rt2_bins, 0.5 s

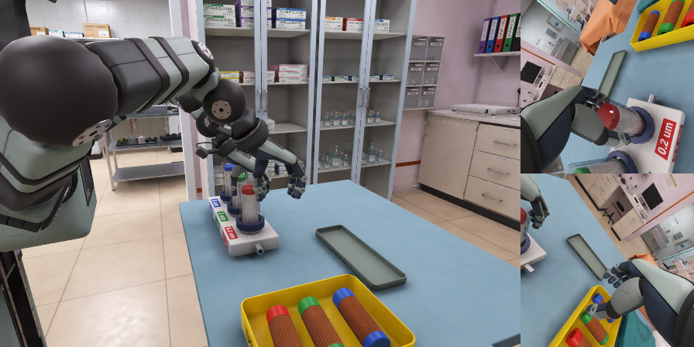R 476 -268 222, 0 0 -100, 100 -2 0, 54, tips 12 6 105, 18 72 105, 3 72 105, -11 73 102. L 495 -68 148, 0 1 -100, -85 53 0, 63, tips 13 -2 105, 18 -77 105, 3 -77 105, -11 -74 102. Base. Camera 239 -758 438, 37 88 -31, 92 -39 -1

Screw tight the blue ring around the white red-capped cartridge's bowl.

0 128 128 128 128 128 128 84 128 128 128 128 128 128 128 128 128 128 128 128 128 128 138 128 128 128 43 128 130 128 127 127 128 128 126 128 128 124 128 128 128 128
